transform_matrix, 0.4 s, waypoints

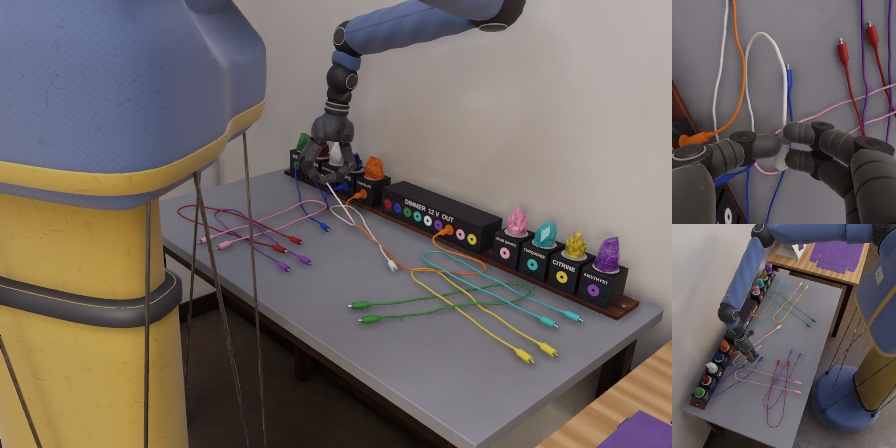R 715 -80 102, -13 11 -98, -64 75 17, 2, tips 0 -15 158, 15 8 160, -15 12 160. Base. Camera -837 -649 723, 86 30 -41, 34 -94 2
matrix: -0.756 -0.641 -0.133 0.715 -0.654 0.748 0.112 -0.080 0.028 0.172 -0.985 0.102; gripper: 0.002; thumb: 0.000 -0.015 0.158; index: 0.015 0.008 0.160; middle: -0.015 0.012 0.160
base: 0.000 0.000 0.000

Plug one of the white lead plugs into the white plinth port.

matrix: -0.996 -0.080 -0.043 0.769 -0.087 0.979 0.186 -0.038 0.028 0.189 -0.982 0.100; gripper: 0.000; thumb: 0.000 0.007 0.143; index: 0.015 -0.009 0.148; middle: -0.015 -0.007 0.149
